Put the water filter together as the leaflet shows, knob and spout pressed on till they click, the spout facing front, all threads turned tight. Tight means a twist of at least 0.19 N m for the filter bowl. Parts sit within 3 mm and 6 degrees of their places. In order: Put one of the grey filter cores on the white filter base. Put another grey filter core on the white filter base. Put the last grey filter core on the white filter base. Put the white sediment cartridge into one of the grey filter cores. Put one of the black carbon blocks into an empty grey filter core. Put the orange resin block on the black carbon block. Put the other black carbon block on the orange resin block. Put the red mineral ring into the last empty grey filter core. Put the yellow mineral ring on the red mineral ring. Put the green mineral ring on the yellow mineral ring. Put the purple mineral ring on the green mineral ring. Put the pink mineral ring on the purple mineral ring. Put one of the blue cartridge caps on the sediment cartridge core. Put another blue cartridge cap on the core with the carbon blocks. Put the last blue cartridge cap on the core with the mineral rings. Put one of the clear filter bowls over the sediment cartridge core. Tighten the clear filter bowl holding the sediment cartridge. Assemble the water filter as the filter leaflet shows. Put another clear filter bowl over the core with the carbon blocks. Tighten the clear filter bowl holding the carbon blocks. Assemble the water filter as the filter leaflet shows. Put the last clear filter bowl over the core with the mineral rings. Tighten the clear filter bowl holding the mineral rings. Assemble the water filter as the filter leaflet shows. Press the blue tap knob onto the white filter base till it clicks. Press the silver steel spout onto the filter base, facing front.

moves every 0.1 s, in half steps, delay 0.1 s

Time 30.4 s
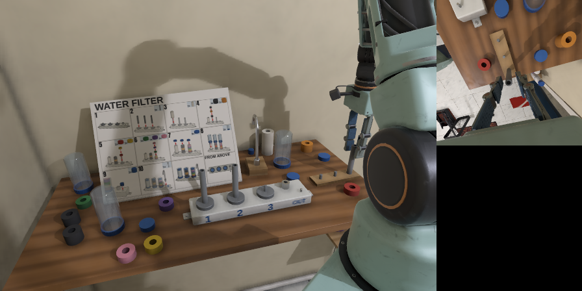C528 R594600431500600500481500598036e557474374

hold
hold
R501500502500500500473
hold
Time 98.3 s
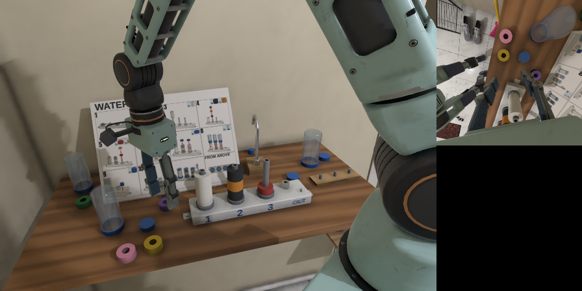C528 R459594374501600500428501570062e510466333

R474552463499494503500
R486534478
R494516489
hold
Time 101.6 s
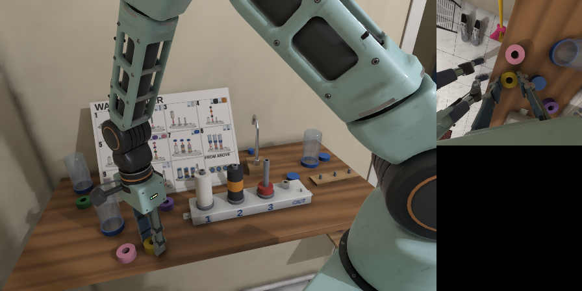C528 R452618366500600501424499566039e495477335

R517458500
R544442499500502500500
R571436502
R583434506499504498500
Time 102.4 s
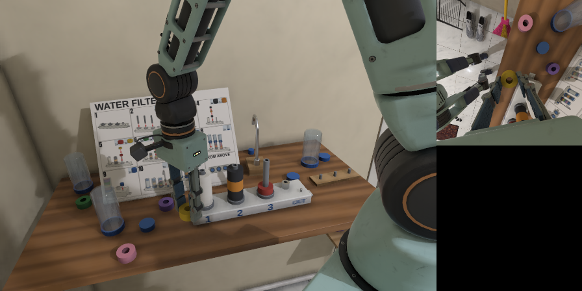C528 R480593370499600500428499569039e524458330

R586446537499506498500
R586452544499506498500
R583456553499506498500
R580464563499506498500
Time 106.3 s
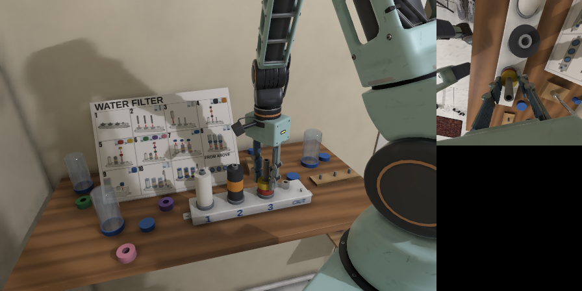C528 R523604403500600500434500575039e528463350

R500502500500500500523
hold
hold
hold
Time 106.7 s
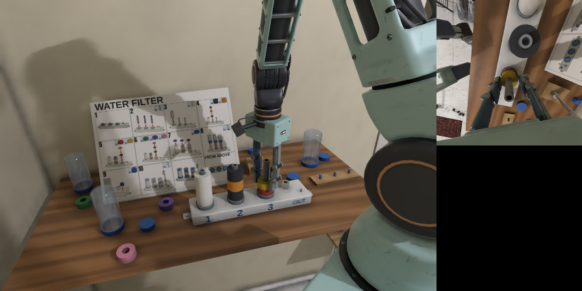C528 R523604403500600500434500575053e528463351

hold
hold
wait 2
R500476500
R496448499
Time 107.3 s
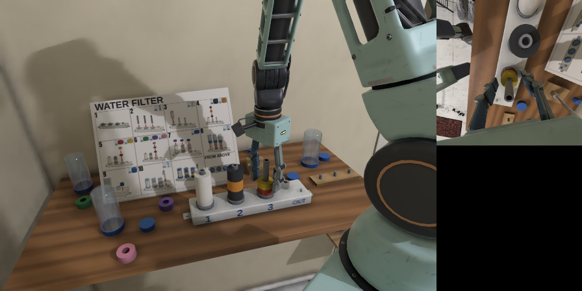C528 R523604403500600500434500575062e529462349

R483424495498502501500
R465412491498506501500
R443416489498508501500
R423428487497510503500
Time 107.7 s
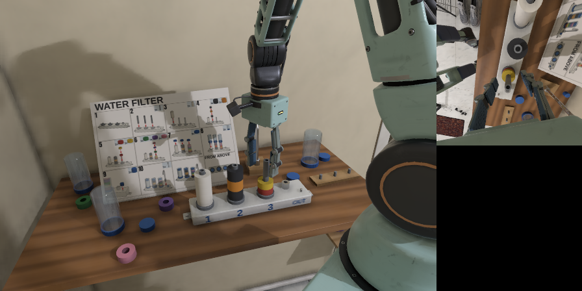C528 R519589402500600500435500576062e534458340

R410446485495514504500
R401458484495516504500e478502485
R395468484495516504500
R393476485496516506500
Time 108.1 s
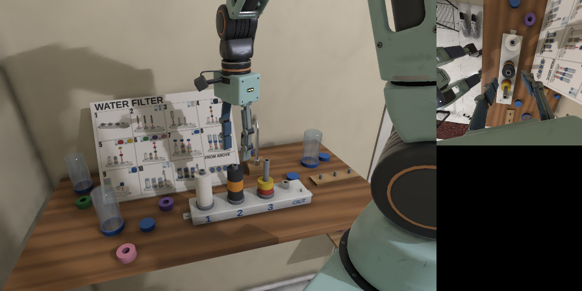C528 R498575398497600498444500583062e531457334

R392484490498516505500
R392490490498516505500
R390494490496518508500
R391496492496518508500
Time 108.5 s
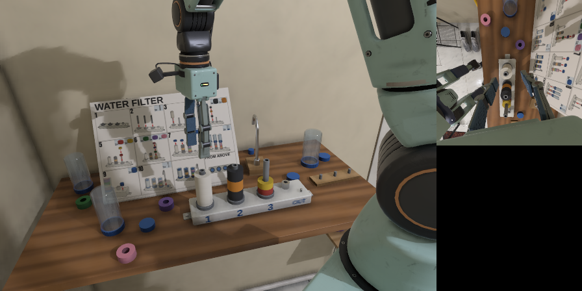C528 R474572396493600496455500589062e522460336

R392500494498518507500
R390506497498520507500
R391510498499518509500e443534508
R392512500499518509500e441538506
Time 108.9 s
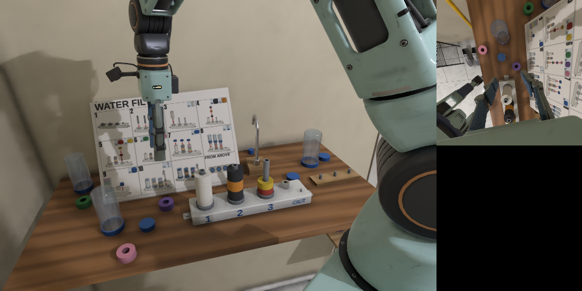C528 R451572395489599495469501595062e509467338

R393516502499518509500
R394520506501518508500
R395526508501518508500
R395532510500518506500
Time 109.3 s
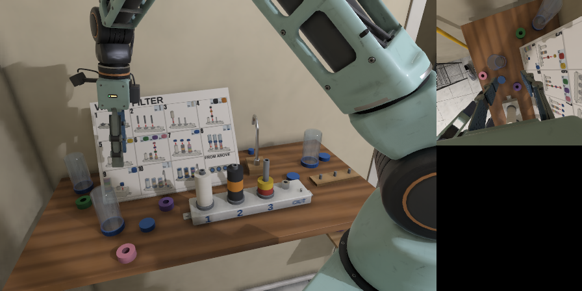C528 R427576395483599497482500598062e496478341

R397540515500516506500
R403546520501516508500
R411556525501516508500
R422566530501514508500
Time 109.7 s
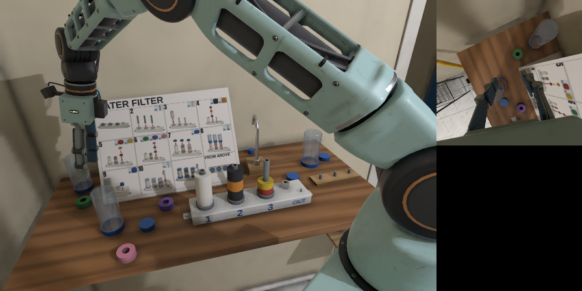C528 R408584398480598498493501600062e486491345

R438578535501510508500
R455582535502508506500
R477566531501506504500
R491544522
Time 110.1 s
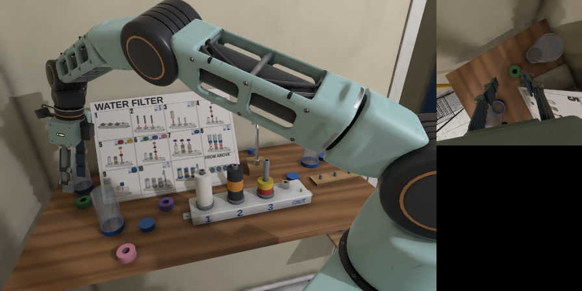C528 R393601405477597500502501600062e477515354

R499520515
hold
hold
hold
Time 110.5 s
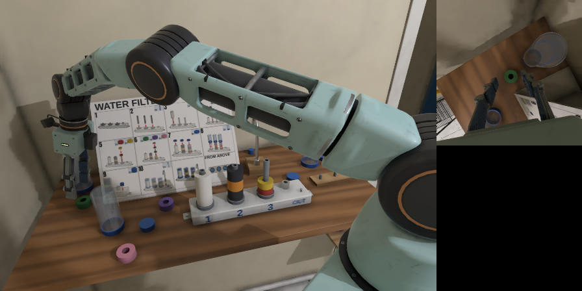C528 R392605407476597500502500600062e477517355

hold
hold
hold
R501518502
R501538504
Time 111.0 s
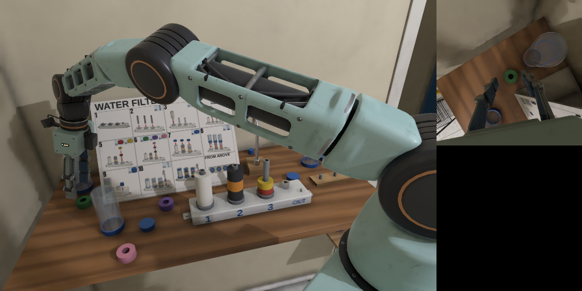C528 R393607407476597500502500600062e477518355

R501548504
R501546502
R500536500
R500526500
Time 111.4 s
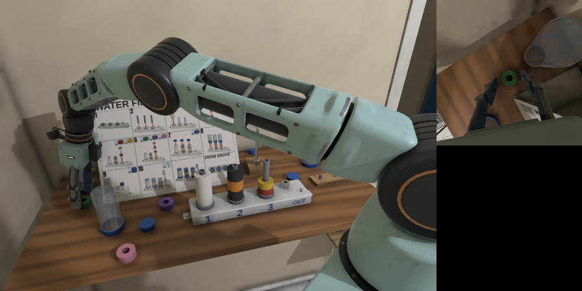C528 R393616407476597500502500600062e476523356

R500512500
hold
hold
R500500500502500499472
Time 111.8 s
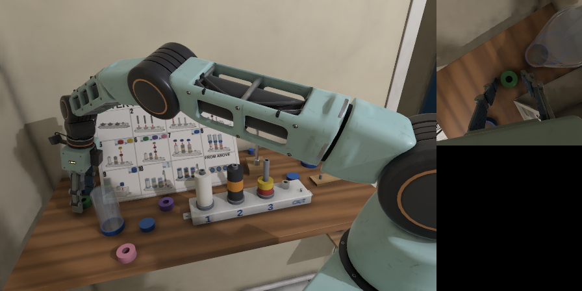C528 R393618407476597500502500600062e476524356

hold
hold
hold
hold
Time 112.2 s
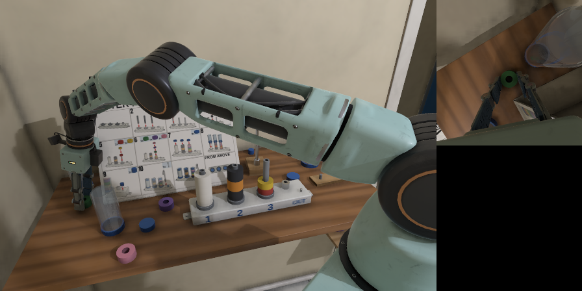C528 R393618407476597501502500600041e476523356

hold
hold
R500500500500500500490
hold
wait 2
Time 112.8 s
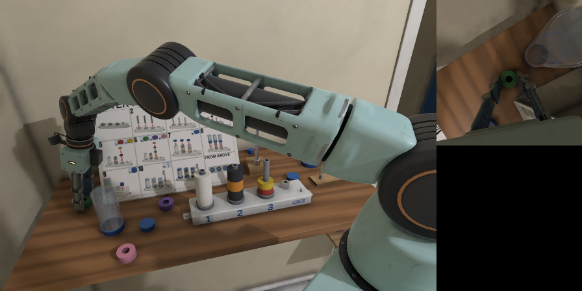C528 R393618407476597501502500600041e476523356

hold
R500476500e500488494
R502452499e502472489
R511432496e508450487
R521424494500498500500e516432486
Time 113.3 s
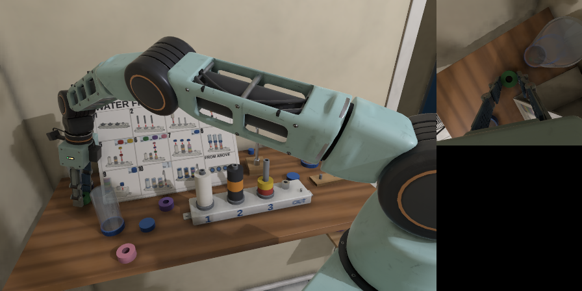C528 R393611407476597501502499600041e477517354

R536422489498494501500e524418483
R550428484497490499500
R566438483499488498500
R578444481499486498500
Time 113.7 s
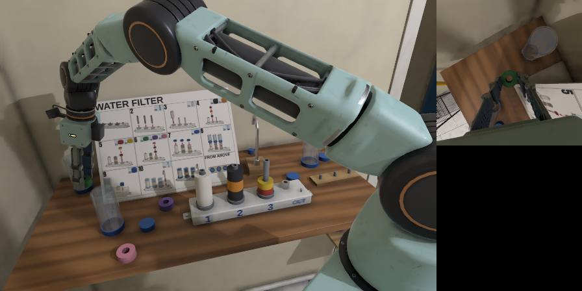C528 R402595405475597500497500600041e484497349

R589450477499486498500
R598456478499484498500
R605464479499482498500
R608470481499482498500
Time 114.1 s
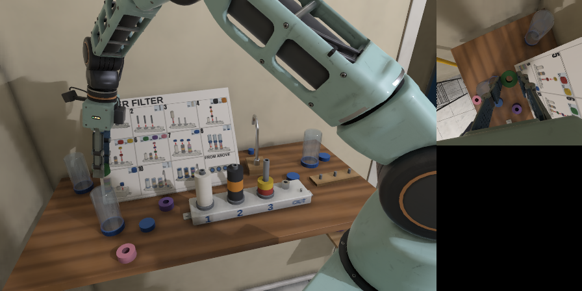C528 R422585400475597498486499599041e498478345

R607476483499482496500e562444484
R609478484499482496500e560452485
R610482486497482497500e564456488
R612484488497482499500e564462490
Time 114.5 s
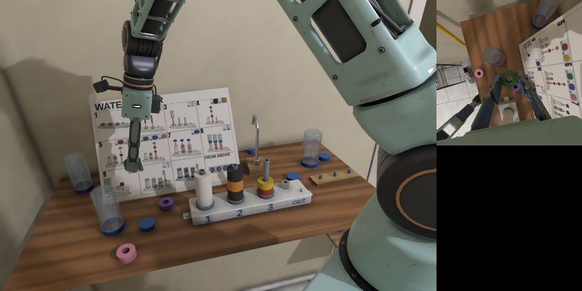C528 R443580396476597495474499597041e509469342

R611488490499480498500
R612490492499480498500
R611490495499482498500
R611492496499482498500
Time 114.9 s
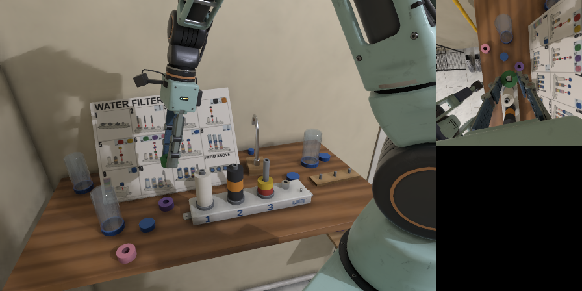C528 R470577394477597491459499591041e527459338

R612496498499482496500
R613498502499484496500
R613500508499486498500
R611502513499486498500
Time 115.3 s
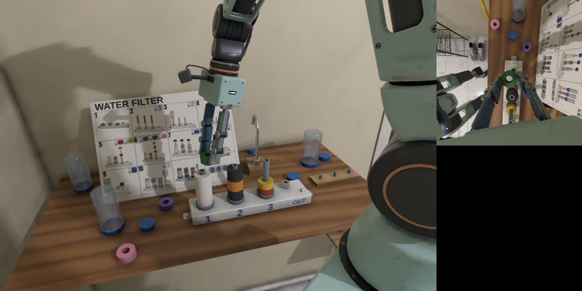C528 R491576393479597488449499586041e535456336

R604508522499488498500
R596514532499490498500
R565516534
R533514533
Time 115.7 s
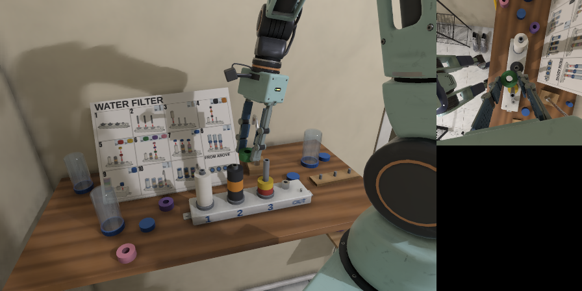C528 R516578398480597486441500581041e540457340

R509510520
hold
hold
hold
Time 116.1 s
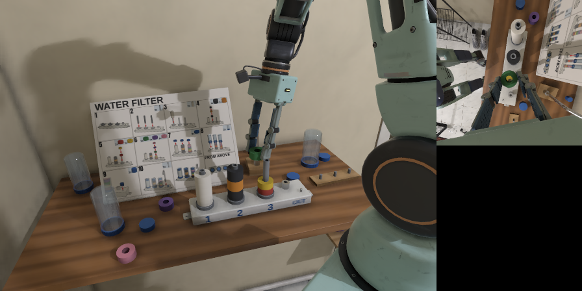C528 R518579402480597486441500581041e539458343

hold
hold
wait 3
R518502504
R535506509
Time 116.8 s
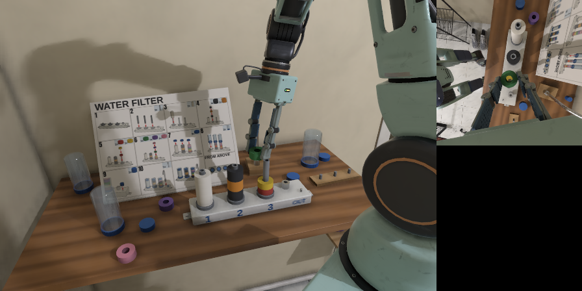C528 R518579402480597486441500581041e539458343

R532510508
R518510504
R507512502
R503516501
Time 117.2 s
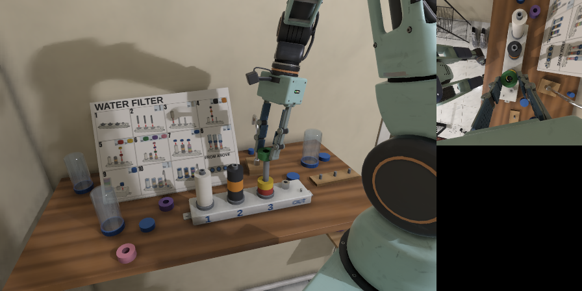C528 R524581403480597486441500581041e540458345

R500516500
R500512500
R500506500
hold
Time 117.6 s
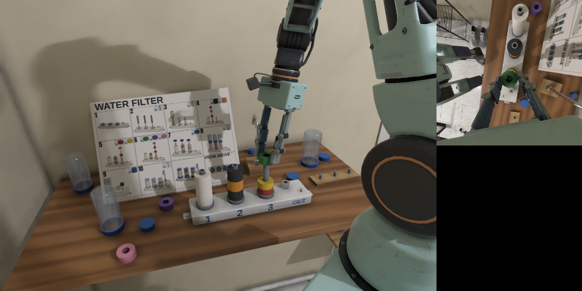C528 R524584403480597486441500581041e539459347

hold
R498520501e487506511
R498540501e481514524
R500556500
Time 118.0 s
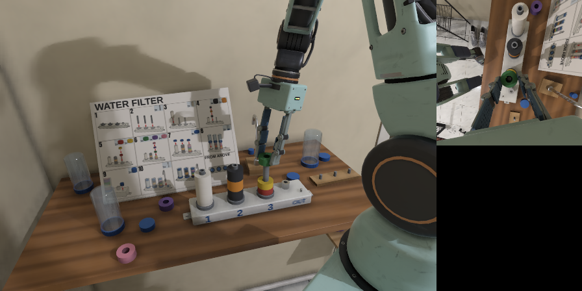C528 R524587403480597486441500581041e537461350

R502558499
R502546499
R500528500
R500512500
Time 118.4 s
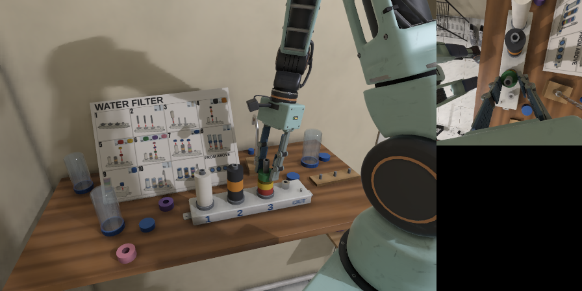C528 R524598403480597485441500581041e535464356

hold
hold
R500502500500500500521
hold
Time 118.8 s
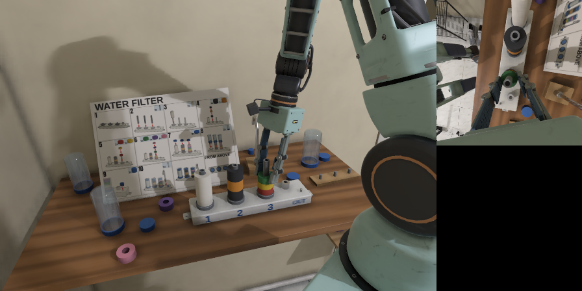C528 R524599403480597486441500581041e535464356

hold
hold
hold
hold
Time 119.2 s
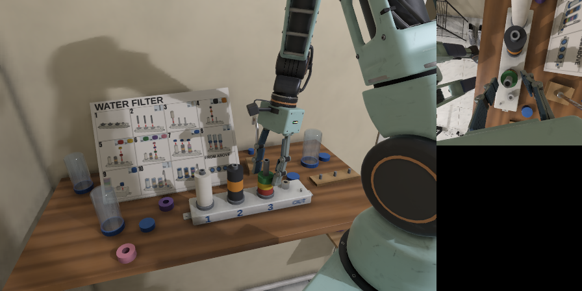C528 R524599403480597486441500581062e535464356

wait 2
R500476500
R496450499
R480426499501498497500
R461416499
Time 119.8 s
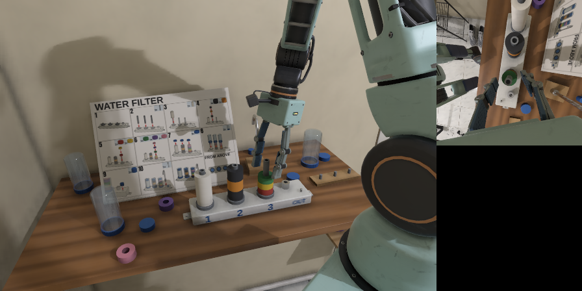C528 R523590403481597486441500581062e537461349

R436422499502498495500
R418438497504498494500
R403458496504496492500
R395474497504496492500
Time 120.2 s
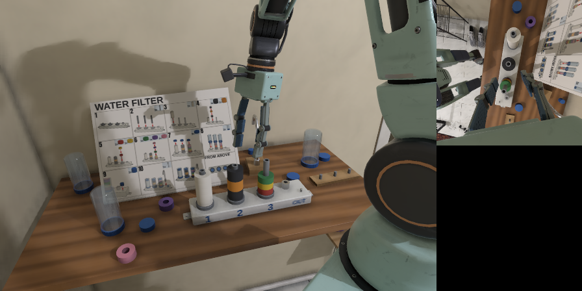C528 R509576403484598489440499580062e537458341

R390490497504496494500
R392500496506496494500e449514499
R393510498506496494500e439520503
R395522497506496494500
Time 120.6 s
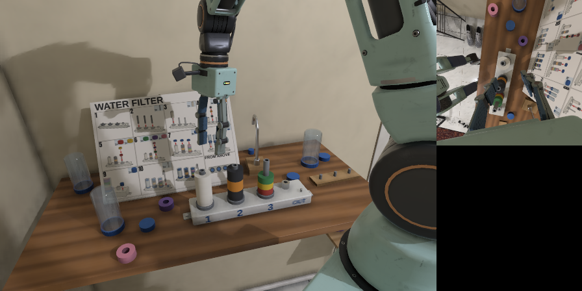C528 R483575402492599493437501578062e524461341

R399536498506498494500
R406548498507498495500
R416562498507496495500
R430576500507496495500
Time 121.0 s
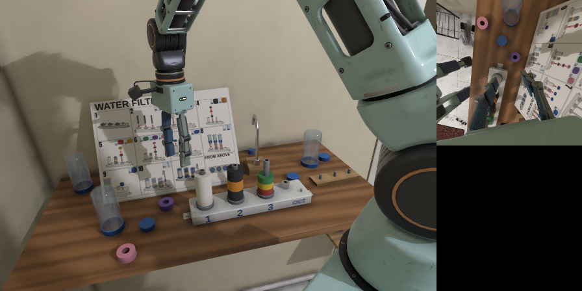C528 R464583402497600496435501576062e513467343

R449588499506498498500
R468590499506498498500
R485572501
R494548500e477524506
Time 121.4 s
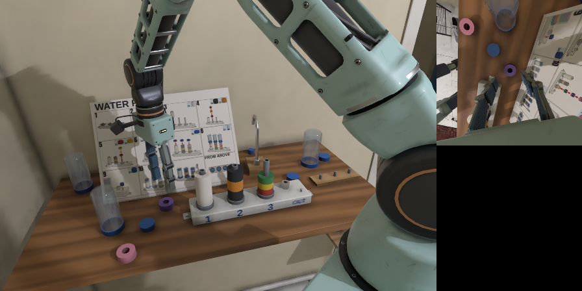C528 R454602401500600500434501575062e500478347

R500522500
hold
hold
hold
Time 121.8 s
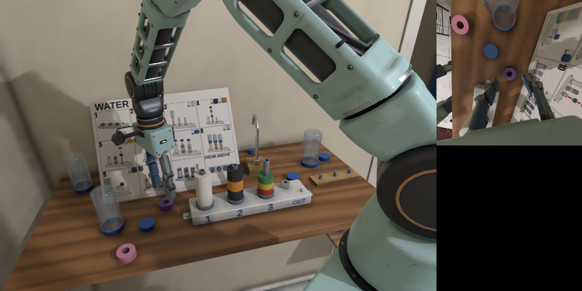C528 R453606401500600500434500575062e497481348

hold
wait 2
R501518502
R501538504
R501548502499500498500
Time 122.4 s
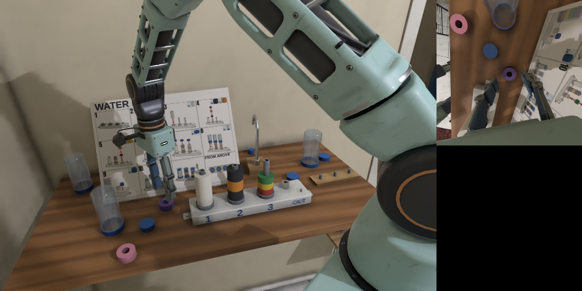C528 R454609402500600500434500575062e496482348

R500544500
R500536500
R500524500
R500512500
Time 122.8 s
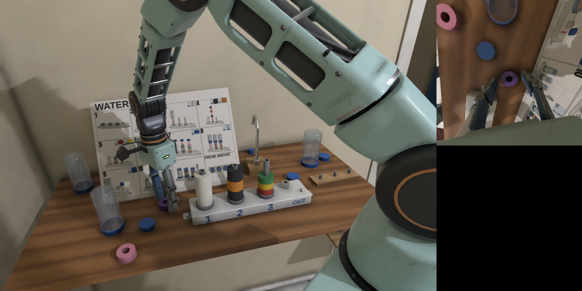C528 R454618402501600500434501575062e493487352

hold
hold
hold
R500500500500500500472
hold
